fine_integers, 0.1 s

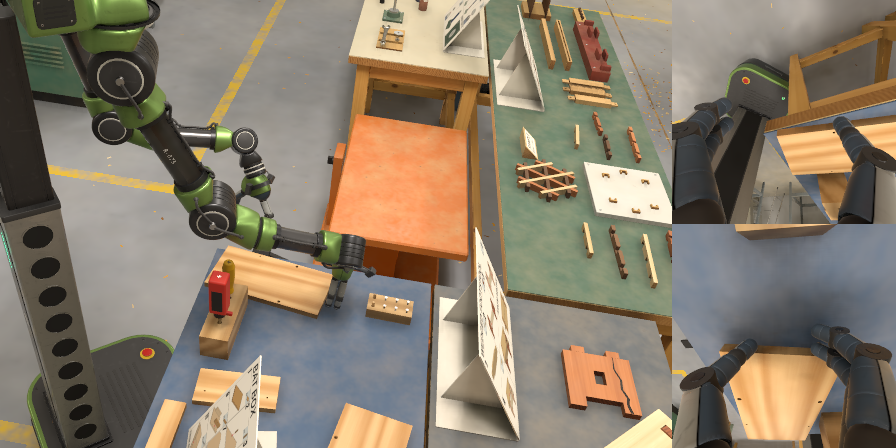R 539 -346 808, -8 8 -99, -65 -76 -1, 59, tips 0 -39 146, 12 38 147, -12 37 147. L 453 -14 844, -19 -5 -98, 38 -92 -3, 112, tips 0 65 146, 12 -64 146, -12 -64 146. Base. Camera -243 -1361 2108, 46 62 -64, 84 -53 9
53903,-34650,80827,-29012,10607,1540,5922,0,-3876,14562,1152,3764,14657,-1151,3749,14665,45251,-1368,84404,30562,6110,-3144,11159,0,6502,14567,1151,-6353,14632,-1152,-6382,14612,0,0,0

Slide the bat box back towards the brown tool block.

53447,-34028,79770,-29020,10476,1443,5979,0,-3904,14564,1151,3801,14661,-1152,3786,14668,45265,-1375,84394,30551,6106,-3145,11184,0,6495,14573,1152,-6389,14646,-1151,-6371,14618,2,0,1
